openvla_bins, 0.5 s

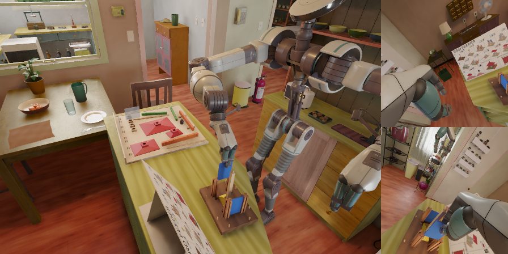R 140 141 879, -1 89 46, 17 46 -87, 0, tips 22 50 153, 25 68 155, 7 51 79. L 394 194 573, -3 83 56, 77 -34 54, 15, tips 21 -33 153, 23 -83 155, 8 -54 93. Base. Camera 822, 2 -83 -56

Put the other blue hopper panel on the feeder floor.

127 143 138 128 128 128 0 128 128 128 128 128 128 128 128 128 128 128 128 128 128 128 31 128 128 128 128 128 128 128 128 128 128 128 128
